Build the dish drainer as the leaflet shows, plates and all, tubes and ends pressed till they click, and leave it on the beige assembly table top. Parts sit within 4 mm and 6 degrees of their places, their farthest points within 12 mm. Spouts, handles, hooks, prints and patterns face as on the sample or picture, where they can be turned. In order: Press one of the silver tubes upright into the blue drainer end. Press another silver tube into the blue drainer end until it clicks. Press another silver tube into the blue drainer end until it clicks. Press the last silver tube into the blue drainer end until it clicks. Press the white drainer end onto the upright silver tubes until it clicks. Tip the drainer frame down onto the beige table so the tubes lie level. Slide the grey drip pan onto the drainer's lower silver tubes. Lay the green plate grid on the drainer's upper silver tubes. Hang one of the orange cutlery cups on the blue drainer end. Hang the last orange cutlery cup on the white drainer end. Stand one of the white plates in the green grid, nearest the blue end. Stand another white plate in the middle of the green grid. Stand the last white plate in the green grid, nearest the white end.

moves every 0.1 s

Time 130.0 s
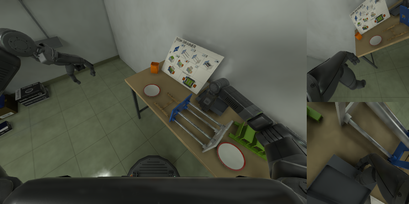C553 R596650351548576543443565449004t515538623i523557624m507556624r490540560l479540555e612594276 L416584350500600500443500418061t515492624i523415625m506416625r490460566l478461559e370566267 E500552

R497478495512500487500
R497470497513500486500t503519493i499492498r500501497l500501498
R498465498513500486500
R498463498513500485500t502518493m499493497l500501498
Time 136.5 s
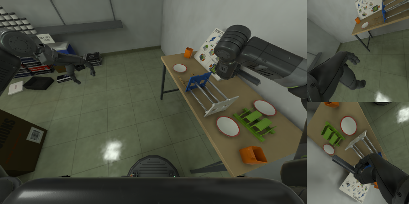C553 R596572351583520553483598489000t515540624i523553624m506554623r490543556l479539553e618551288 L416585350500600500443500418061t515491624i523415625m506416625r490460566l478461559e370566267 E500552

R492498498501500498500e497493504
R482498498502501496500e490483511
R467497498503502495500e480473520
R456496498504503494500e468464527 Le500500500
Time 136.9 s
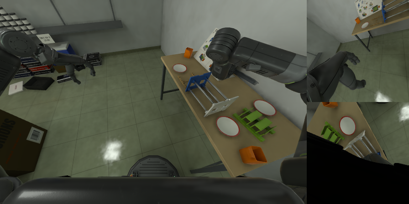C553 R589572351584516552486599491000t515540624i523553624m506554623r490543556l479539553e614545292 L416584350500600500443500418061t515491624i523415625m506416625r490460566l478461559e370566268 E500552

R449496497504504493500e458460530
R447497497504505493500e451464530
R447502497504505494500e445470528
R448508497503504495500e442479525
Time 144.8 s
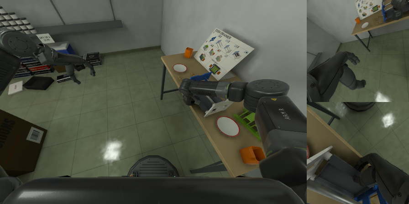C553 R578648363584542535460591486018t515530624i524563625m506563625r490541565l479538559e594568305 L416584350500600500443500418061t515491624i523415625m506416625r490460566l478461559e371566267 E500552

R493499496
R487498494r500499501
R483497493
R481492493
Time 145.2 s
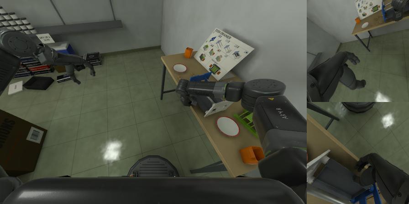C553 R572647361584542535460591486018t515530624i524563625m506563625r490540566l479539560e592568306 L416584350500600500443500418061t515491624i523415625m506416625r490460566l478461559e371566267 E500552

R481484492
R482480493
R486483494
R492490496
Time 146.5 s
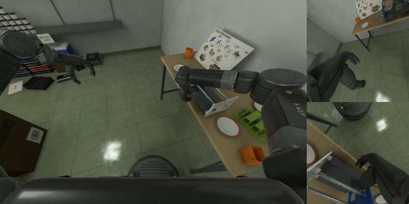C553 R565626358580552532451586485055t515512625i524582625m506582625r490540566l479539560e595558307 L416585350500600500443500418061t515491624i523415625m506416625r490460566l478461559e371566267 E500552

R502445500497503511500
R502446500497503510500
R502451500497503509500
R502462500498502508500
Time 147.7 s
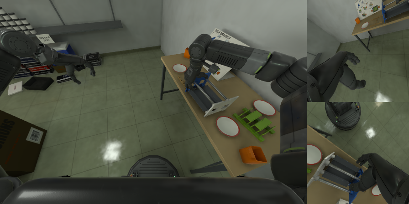C553 R565601359571566525436575483072t515503625i524590625m506590625r490540566l479539560e602547303 L416584350500600500443500418061t515491624i523415625m506416625r490460566l478461559e370566267 E500552

B524503469
B536504453
B547504440
B554504431
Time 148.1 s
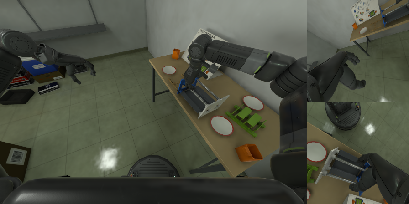C553 R565601359571566525436575483072t515503625i524590625m506590625r490540566l479539560e601547303 L416585351500600500443500418061t515491624i523415625m506416625r490460566l478461559e371567263 E500552

B557504427
B556503426
B552503431
B545503440
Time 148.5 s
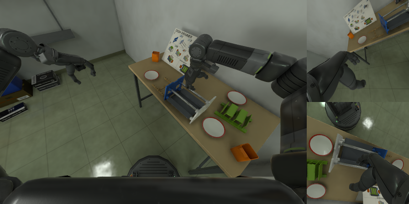C553 R566602358571566525436575483072t515503625i524590625m506590625r490540566l479539560e601547301 L417585350500600500442500418061t515491624i523415625m506416625r490460566l478461559e370566261 E500552

B536503452
B524502467
B512501484
B507503490
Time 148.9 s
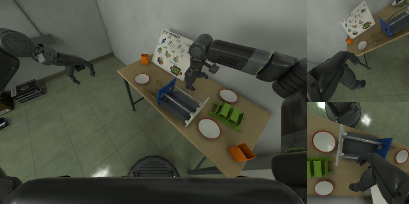C554 R565602357571566525436575483072t515503625i524590625m506590625r490540566l479539560e603547300 L416585349500600499443499418061t515491624i523415625m506416625r490460566l478461559e370566265 E500552

B512508482
B524515464
B535521448
B544525437
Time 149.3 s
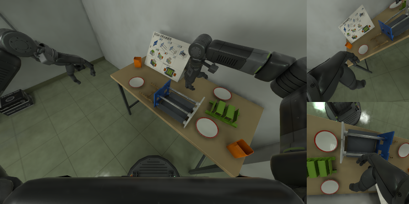C553 R565601360571566526436575483072t515503625i524590625m506590625r490540566l479539560e601547305 L416584351500600500443500418061t515491624i523415625m506416625r490460566l478461559e371567264 E500552

B549527429
B551528426
B549527428
B545525434
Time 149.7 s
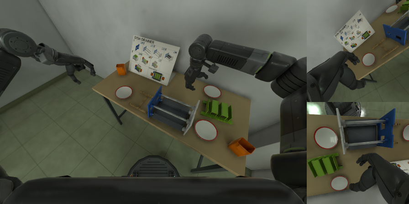C553 R566601358571566525436575483072t515503625i524590625m506590625r490540566l479539560e603547302 L417585350500600500443500418061t515491624i523415625m506416625r490460566l478461559e372566262 E500552

B538521444
B528517457
B517511473
B507505488
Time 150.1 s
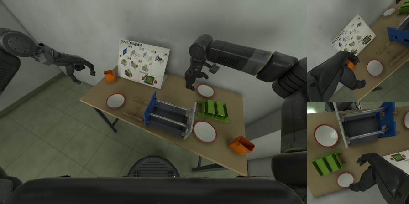C554 R566602357571566525436575483072t515503625i524590625m506590625r490540566l479539560e604547300 L417585349500600499442499418061t515491624i523415625m506416625r490460566l478461559e371566265 E500552

B506507489
B511516476
B519528457
B526537443
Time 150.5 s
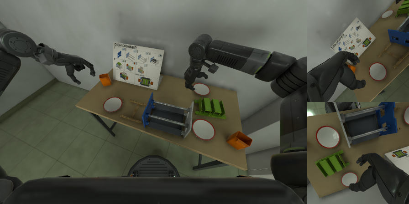C553 R565601359570566526436575484072t515503625i524590625m506590625r490540566l479539560e601547305 L415584351499600500443500418061t515491624i523415625m506416625r490460566l478461559e370566265 E500552

B532544434
B535547429
B535547426
B533544430
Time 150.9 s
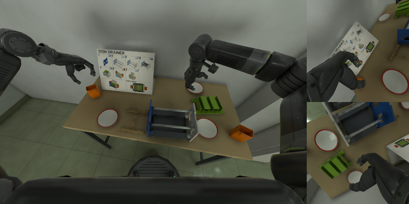C553 R566601359571566525436575483072t515503625i524590625m506590625r490540566l479539560e604547303 L416585350500600500443500418061t515491624i523415625m506416625r490460566l478461559e373566262 E500552

B529540437
B524533449
B516523464
B508512482
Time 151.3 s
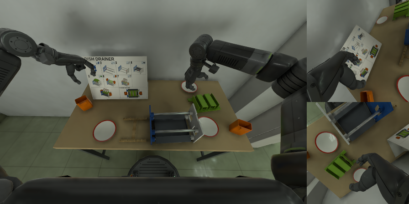C553 R566602358571566525436575483072t515503625i524590625m506590625r490540566l479539560e604547301 L417585350500600499442500418061t515491624i523415625m506416625r490460566l478461559e373566265 E500552

hold
hold
hold
hold
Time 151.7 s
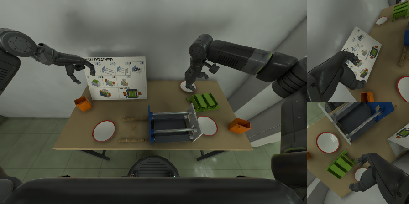C553 R565601359571566525436575483072t515503625i524590625m506590625r490540566l479539560e602547303 L416584350500600500443500418061t515491624i523415625m506416625r490460566l478461559e370566268 E500552

hold
hold
hold
hold
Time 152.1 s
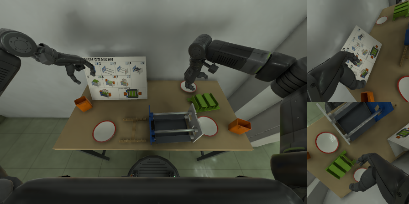C553 R565601358571566525436575483072t515503625i524590625m506590625r490540566l479539560e602547302 L416585350500600500443500418061t515491624i523415625m506416625r490460566l478461559e371566267 E500552

hold
hold
R502499499500500503500
R504498499499501507500
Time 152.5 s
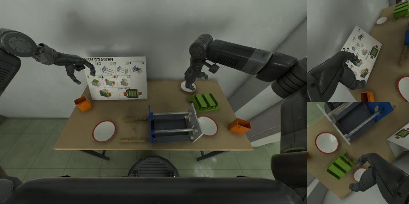C553 R566601358569568525434573483072t515503625i524590625m506590625r490540566l479539560e603547302 L416585350500600500443500418061t515491624i523415625m506416625r490460566l478461559e371566267 E500552

R510496499497502512500
R515495499496503516500
R518495500495503518500
R519497500495503519500
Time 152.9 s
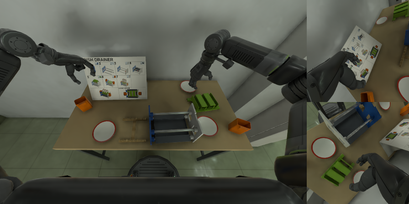C553 R570600358553583518419556482072t515503625i524590625m506590625r490540566l479539560e609549297 L416584350500600500443500418061t515491624i523415625m506416625r490460566l478461559e370566267 E500552

R520501500495503519500
R520506501495503519500
R518515501494503519500
R517525500494502519500
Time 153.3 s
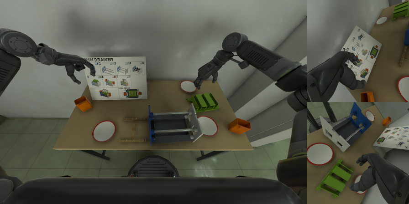C553 R577605359529595509406530482072t515503625i524590625m506590625r490540566l479539560e614554292 L416585350500600500443500418061t515491624i523415625m506416625r490460566l478461559e370566267 E500552

R515536500494502518500
R514544500495502517500e500523497
R510543500496501514500
R506537500497501511500
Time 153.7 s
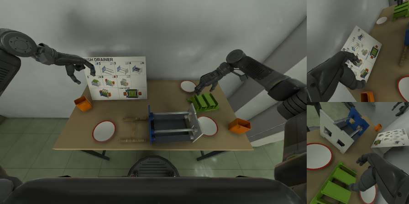C553 R581622359507600502402507483072t515503625i524590625m506590625r490540566l479539560e614563291 L416584350500600500443500418061t515491624i523415625m506416625r490460566l478461559e370566267 E500552

R502528499498500507500
R501520499499500505500
R501513499
R501508499500500502500
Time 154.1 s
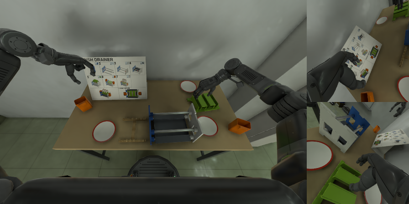C553 R581631359501600500401501483072t515503625i524590625m506590625r490540566l479539560e612569292 L416584350500600500443500418061t515491624i523415625m506416625r490460566l478461559e370566267 E500552

R501503499500500501500
hold
R500499499
hold
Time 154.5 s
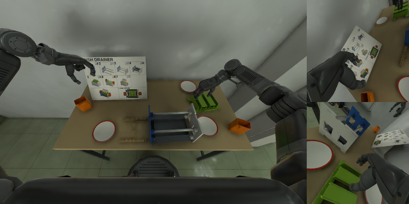C553 R581631359500600500401500483072t515503625i524590625m506590625r490540566l479539560e612569292 L416584350500600500443500418061t515491624i523415625m506416625r490460566l478461559e370566267 E500552

hold
hold
R500506500
R500514500
R500520500
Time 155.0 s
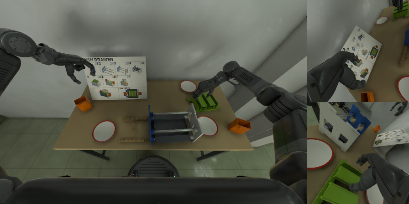C553 R581635359500600500401500483072t515503625i524590625m506590625r490540566l479539560e611571292 L416584350500600500443500418061t515491624i523415625m506416625r490460566l478461559e370566267 E500552

R501520500
R500518500
R500514499
R500511499
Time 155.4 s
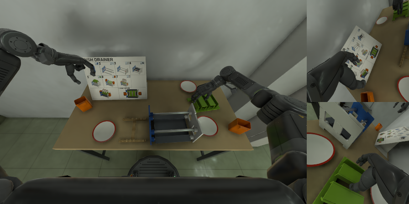C553 R581642359500600500401500483072t515503625i524590625m506590625r490540566l479539560e608574293 L416584350500600500443500418061t515491624i523415625m506416625r490460566l478461559e370566267 E500552

R500509499
R500506499
hold
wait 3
Rt500502500i500497500m500497500
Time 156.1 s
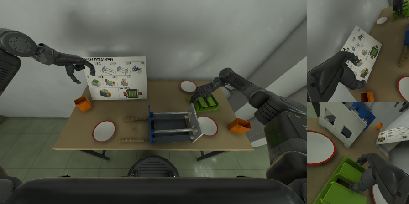C553 R581645359500600500401500483072t515504625i524590625m506590625r490540566l479539560e607576294 L416584350500600500443500418061t515491624i523415625m506416625r490460566l478461559e370566267 E500552

Rt500504500i500495500m500495500
Ri500495500m500495500
Rt500504500i500495500m500495500
Rt500504500i500495500m500495500
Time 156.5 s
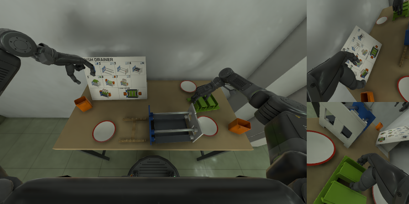C553 R581645359500600500401500483062t515507625i524584625m506584625r490540566l479539560e607576294 L416584350500600500443500418061t515491624i523415625m506416625r490460566l478461559e370566267 E500552

Rt500499500i500495500m500495500
Rt500503500i499499500m500499500
Rt501511500i499497500m500497499r500500498l500501498
Rt501519499i499495500m500495499r500500497l500500497
